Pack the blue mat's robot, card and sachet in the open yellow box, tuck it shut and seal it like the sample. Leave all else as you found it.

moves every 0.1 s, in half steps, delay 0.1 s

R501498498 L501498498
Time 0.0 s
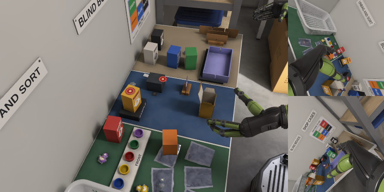C549 R618645476420513442444518581096t515488623i521606624m504606625r487607622l472604602e723682453 L545635351440522577570467564096t515512623i521394624m504394625r487393622l472396602e605674284

B502498504
B506492514
B512484529
B518477542
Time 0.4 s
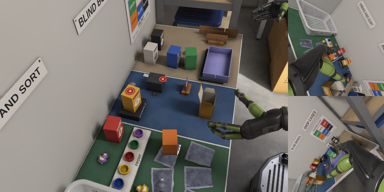C549 R612644475422513438440517579096t515488623i521606624m504606625r487607622l472604602e717682459 L545635348437522574567467567096t515512623i521394624m504394625r487393622l472396602e607674284

B524471553
B528467562
B531464568
B533462572
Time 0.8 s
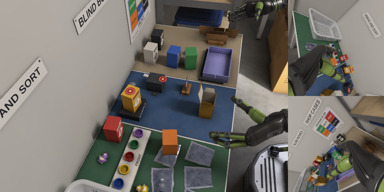C549 R589644478433512427429518568096t515488623i521606624m504606625r487607622l472604602e700682474 L543635341426522563555467576096t515512623i521394624m504394625r487393622l472396602e613674286

B532462572
B531464569
B529467563
B525471555
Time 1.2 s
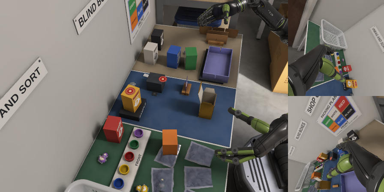C549 R554645473452512413415518549096t515488623i521606624m504606625r487607622l472604602e658682497 L542635329413523544536467588096t515512623i521394624m504394625r487393622l472396602e625674293

B519476545
B514483533
B508490518
hold
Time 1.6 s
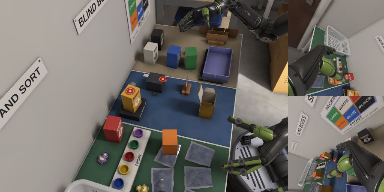C549 R539645468462512408410518540096t515488623i521606624m504606625r487607622l472604602e640682503 L542635323409523534526467591096t515512623i521394624m504394625r487393622l472396602e629674296

hold
hold
hold
hold
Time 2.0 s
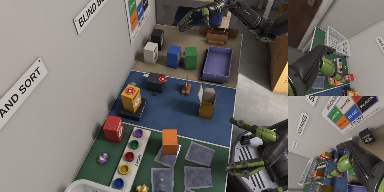C549 R540644467462513408410518540096t515488623i521606624m504606625r487607622l472604602e641682503 L543635323409522534526467591096t515512623i521394624m504394625r487393622l472396602e628674296

hold
hold
hold
hold
Ri499500500m500496500
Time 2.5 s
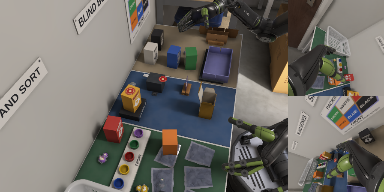C549 R540645467462512408410518540096t515488623i521606624m504606625r487607622l472604602e641682503 L543635323409522534526467591096t515512623i521394624m504394625r487393622l472396602e628674296

Ri497500500m500476497r500484501l500495502
Ri496500500m501450480r500456492l502471507
Ri495500500m502446456r502439465l506443491
Rm502467457r503454448l507443463
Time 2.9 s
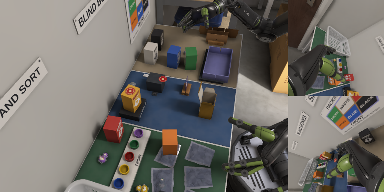C549 R540645467462513408410518540077t515488623i517605624m505555603r488559611l474571608e641682503 L542635323409522534526467591096t515512623i521394624m504394625r487393622l472396602e628674296

Rm501489475l504469455
Rm500498493l501493468
Rm500499495l500500490
Rr500501495l501500495
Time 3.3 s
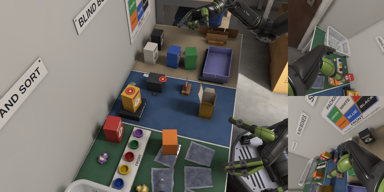C549 R540645467462513408410518540072t515488623i515605624m506544578r490540570l478539562e641682503 L542635323409522534526467591096t515512623i521394624m504394625r487393622l472396602e628674296

Rr500501496
Rr500500498l500500498
Rr500500499
R499494496496500499500
R498486492487498499500l500501500e496500499
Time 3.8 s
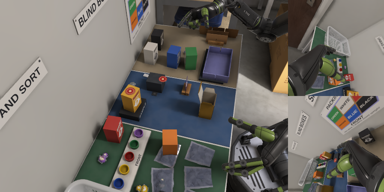C549 R540644467462512408410518540072t515488623i515605624m506544574r490540566l479538560e640682502 L543635323409522534526467591096t515512623i521394624m504394625r487393622l472396602e628674296

R497478488479498500500e494498500
R494472485472496497500e492498500
R493464481464496498500e487500497
R492458479455494496500e485500498
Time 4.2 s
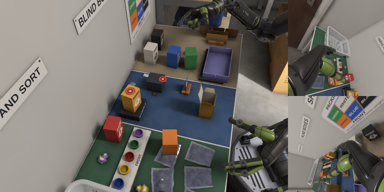C549 R538639465464496407409526534072t515488623i515605624m506544574r490540566l478539559e638682502 L543635323409522534526467591096t515512623i521394624m504394625r487393622l472396602e628674296

R490452480448492494500e482498497
R486446481441490490500e479496498
R485440485434486487500e476496496
R485438490427484483500e474496497
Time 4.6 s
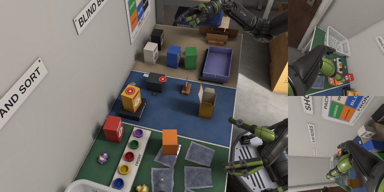C549 R536628461468465412410540517072t515488623i515605624m506544574r490540566l478539560e635682502 L542635323409522534526467591096t515512623i521394624m504394625r487393622l472396602e628674296

R482438495422482480500e474496495
R480440502416478476500e472494496
R475444507413474472500e470492496
R468452513410472469500e469490494
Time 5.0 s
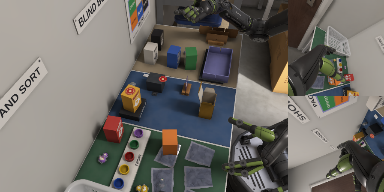C549 R531612462469421447420552469072t515488623i515605624m506544574r490540566l478539560e627680501 L542635323409522534526467591096t515512623i521394624m504394625r487393622l472396602e628674296

R463460517405468464500e467490495
R457470518402464461500e467488495
R451482518399460460500e465486495
R445492518398460456500e465484495
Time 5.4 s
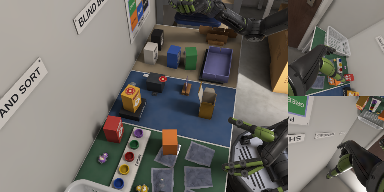C549 R521604467451413501448528419072t515488623i515605624m506544574r490540566l478539560e620677499 L542635323409522534526467591096t515512623i521394624m504394625r487393622l472396602e628674296

R441508512398458454500e465484495
R441518506396458455500
R438532501395460451500
R440540492395462451500e468476497
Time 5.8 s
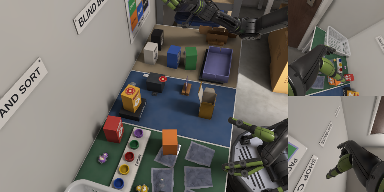C549 R506608471419453535477469408072t515488623i515605624m506544574r490540566l478539560e612673498 L542635323409522534526467591096t515512623i521394624m504394625r487393622l472396602e628674296

R444548485395466453500e468476497
R450554479397470452500e468476497
R455560473399474452500e470476498
R462560469403480450500e470474498
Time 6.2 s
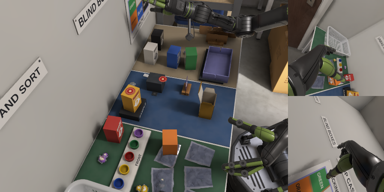C549 R492623466404515525474418449072t515488623i515605624m506544574r490540566l478539560e605668497 L542635323409522534526467591096t515512623i521394624m504394625r487393622l472396602e628674296

R470562467405486450500e472474497
R478562467409494451500e474474497
R487560468416500451500e476474496
R491558469422504453500e479474498
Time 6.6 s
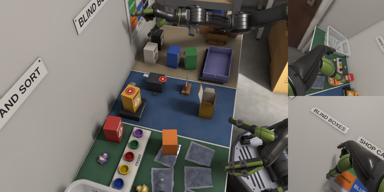C549 R486637459416553495446416501072t515488623i515605624m506544574r490540566l478539560e601664496 L542635323409522534526467591096t515512623i521394624m504394625r487393622l472396602e628674296

R496552472429510456500e479474498
R504550476436514456500e479474498
R508548477441516459500e481476497
R510542483447520461500e482478497
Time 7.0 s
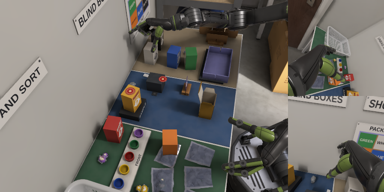C549 R486652450439569462423458547072t515488623i515605624m506544574r490540566l478539560e595658496 L542635323409522534526467591096t515512623i521394624m504394625r487393622l472396602e628674296

R513538486456520462500e484478496
R513532488462520467500e487480497
R514528490467520472500e489484497
R515526494474518474500e489486497
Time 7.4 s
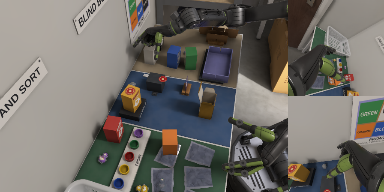C549 R489661447451569447426498567072t515488623i515605624m506544574r490540566l478539560e593654495 L542635323409522534526467591096t515512623i521394624m504394625r487393622l472396602e629674296

R513518496479516477500e491486498
R513514496484514482500e493488498
R510510497488510487500e493492496
R508506498493506490500e495496497
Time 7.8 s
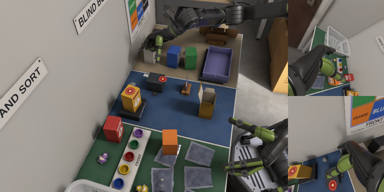C549 R492665446455569443436520574072t515488623i515605624m506544574r490540566l478539560e591651495 L542635323409522534526467591096t515512623i521394624m504394625r487393622l472396602e629674296

R506502498496504495500e498496499
hold
hold
hold
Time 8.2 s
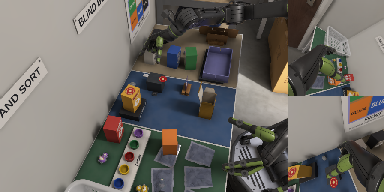C549 R492666445456569442438524575072t515488623i515605624m506544574r490540566l478539560e591651495 L542635323409522534526467591096t515512623i521394624m504394625r487393622l472396602e629674296

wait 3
R502496499
R504494501
hold
hold
R502498499
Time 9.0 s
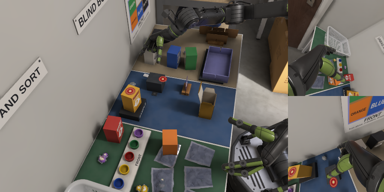C549 R493666446456569442438524575072t515488623i515605624m506544574r490540566l478539560e591651495 L542635323409522534526467591096t515512623i521394624m504394625r487393622l472396602e629674296

R500498500t500505502i500490502
R496502499t500512502i500483502
R491508498i500484501
R487510499t500512500i500489500
R488510501t500509500i500489500
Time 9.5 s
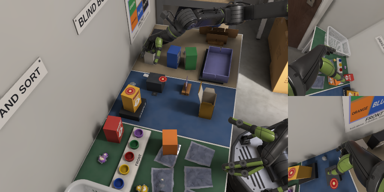C549 R491668445457569442438524575049t515501625i515587626m506544574r490540566l478539560e590651494 L542635323409522534526467591096t515512623i521394624m504394625r487393622l472396602e629674296

R488508501t500509499i500489500
R488508501t500510500i500489500
R485512498t500510500i500495500
R482518497t500510500i500496500
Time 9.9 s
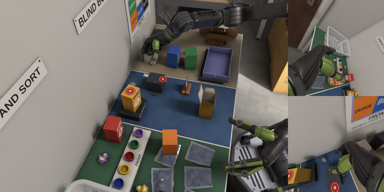C549 R487670445457569442438524575031t515513625i515575626m506544574r490540566l478539560e589652492 L542635323409522534526467591096t515512623i521394624m504394625r487393622l472396602e629674296

R481520497t500502499i500494499
R481520497t501514497i502481495m500500498r500500498l500500498
R481520497t500502500i500497500m501500500r500500501l501500500
R482518497t501513498i501491498m500500499r500500499l501500499
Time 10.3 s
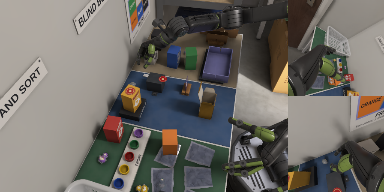C549 R482675445457569442438524575014t516524623i516562623m506544573r490540565l479539559e587652487 L542635323409522534526467591096t515512623i521394624m504394625r487393622l472396602e629674296

R488514495t499497501i499510502m500500501r500500501l500500501
R495510495
R496506495
R497506497
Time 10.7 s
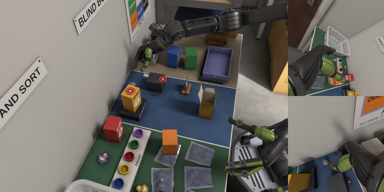C549 R480678443456569442438524575021t515522624i515571625m506543574r490540566l478539559e586653485 L542635323409522534526467591096t515512623i521394624m504394625r487393622l472396602e629674296

R497506497
R499506496
hold
R502500499
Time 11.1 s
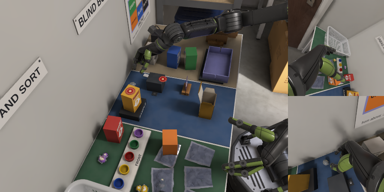C549 R479680443456569442438524575022t515521624i515572625m506543574r490540566l478539559e586653484 L542635323409522534526467591096t515512623i521394624m504394625r487393622l472396602e629674296

hold
hold
R495506489
R489516476500498500500
R482528466500496500500
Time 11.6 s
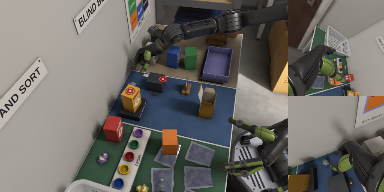C549 R478681441457569442438524575022t515521624i515572625m506543574r490540566l478539559e585654481 L543635323409522534526467591096t515512623i521394624m504394625r487393622l472396602e629674296

R478534460
R480532464500498500500
R484526471
R489518482
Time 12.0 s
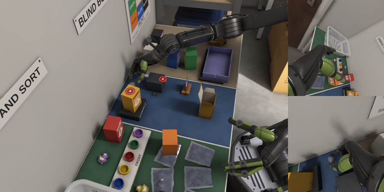C549 R474689433458569441436524573022t515521624i515572625m506544574r490540566l478539559e582654471 L542635323409522534526467591096t515512623i521394624m504394625r487393622l472396602e629674296

R495510491
R499502498
hold
hold
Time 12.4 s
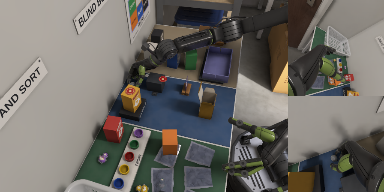C549 R472691431458569441436524573022t515521624i515572625m506543574r490540566l478539559e581654469 L542635323409522534526467591096t515512623i521394624m504394625r487393622l472396602e629674296

R502498499t500505500i500496500
hold
Rt500505500i500496500
Rt500504500i500496500
Rt500504500i500496500
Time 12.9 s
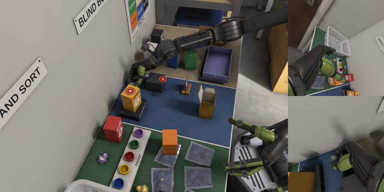C549 R472691431458569441436524573014t515526624i516568625m506543574r490540566l478539559e581654469 L542635323409522534526467591096t515512623i521394624m504394625r487393622l472396602e629674296

Rt500504500i500496500
Rt500504500i500496500
Rt500504500i500495500
Rt500502499i500497499
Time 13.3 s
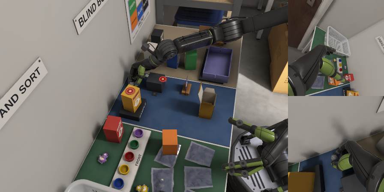C549 R472691431458569441436524573009t515530625i515564626m506543574r490540566l478539559e581654469 L542635323409522534526467591096t515512623i521394624m504394625r487393622l472396602e629674296

R502498501t500503499i500496499m500500498r500500498l501500498
Rt500506499i500494499m500500497r500500497
Rm500500497l500500497
Ri501495499m500500497r500500497
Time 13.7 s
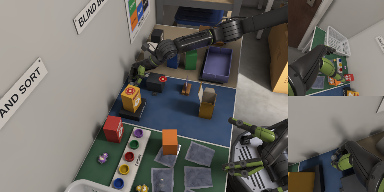C549 R472691431458569441436524573008t515530625i515563626m506544571r490540563l479540557e581654469 L542635323409522534526467591096t515512623i521394624m504394625r487393622l472396602e629674296

hold
hold
Re495490505
Rm500500499r500501499l501501499e493480512
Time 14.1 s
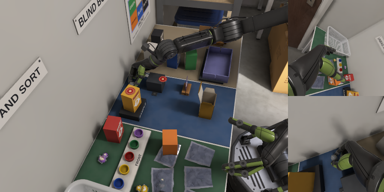C549 R472691431458569441436524573008t515530625i516563626m507544569r490540561l478539556e581653469 L542635323409522534526467591096t515512623i521394624m504394625r487393622l472396602e629674296

Re491474513
Re493472512
Re492472508
R502496499e494472508
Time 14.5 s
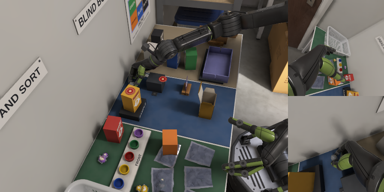C549 R472691431458569441436524573008t515530625i516563626m507544569r490541561l479540555e579647472 L542635323409522534526467591096t515512623i521394624m504394625r487393622l472396602e629674296

Re493472506
Re493470504
Re492470502
Re492470500
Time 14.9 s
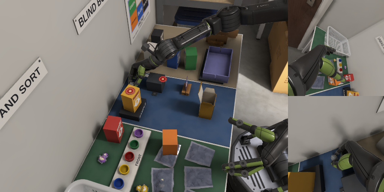C549 R472691431458569441436524573008t515530625i516563626m507544569r490541561l479540555e577641474 L542635323409522534526467591096t515512623i521394624m504394625r487393622l472396602e628674296

hold
hold
hold
hold
Re503512497
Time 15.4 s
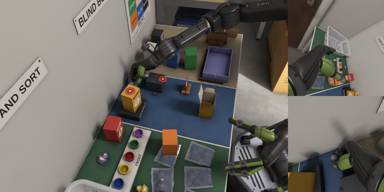C549 R472691431458569441436524573008t515530625i516563626m507544569r490541561l479540555e577639474 L542635323409522534526467591096t515512623i521394624m504394625r487393622l472396602e628674296

Re507526494
Re508532492
Re508532492
Re507532490
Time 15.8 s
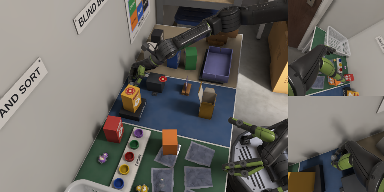C549 R472691431458569441436524573008t515530625i516563626m507544569r490541561l479540555e578643474 L542635323409522534526467591096t515512623i521394624m504394625r487393622l472396602e629674296

Re509530487
Re508530483
R502498501e507530481
Re507528479
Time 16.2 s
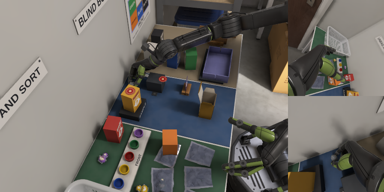C549 R472691431458569441436524573008t515530625i516563626m507544569r490541561l479540555e580652470 L542635323409522534526467591096t515512623i521394624m504394625r487393622l472396602e628674296

Re506526477
Re506526476
Re507524473
Re506520471
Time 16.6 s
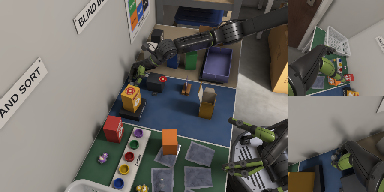C549 R472691431458569441436524573008t515530625i516563626m507544569r490541561l479540555e582657466 L542635323409522534526467591096t515512623i521394624m504394625r487393622l472396602e628674296

Re506518471
R502492501
R502478501
R506452500501500502500
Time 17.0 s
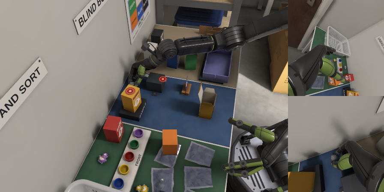C549 R472689431458569441436524573008t515530625i516563626m507544569r490541561l479540555e583660463 L542635323409522534526467591096t515512623i521394624m504394625r487393622l472396602e628674296

R513426494503500503500
R531418485506500507500
R553422475508500508500
R568430468510500507500
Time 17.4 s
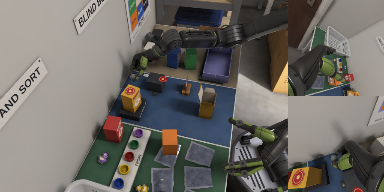C549 R479673428455569444436518574008t515530625i516563626m507544569r490541561l479540555e584661466 L542635323409522534526467591096t515512623i521394624m504394625r487393622l472396602e628674296

R571434465510498507500
R573436465511498509500
R575438464511498509500
R577440462511498509500
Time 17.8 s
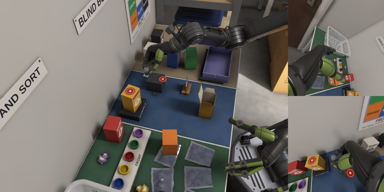C549 R495659421450570449434507575008t515530625i516563626m507544569r490541561l479540555e587665468 L542635323409522534526467591096t515512623i521394624m504394625r487393622l472396602e628674296

R578444461510498507500
R580450459510500507500t501505499
R584458458511500509500
R588466457511498509500
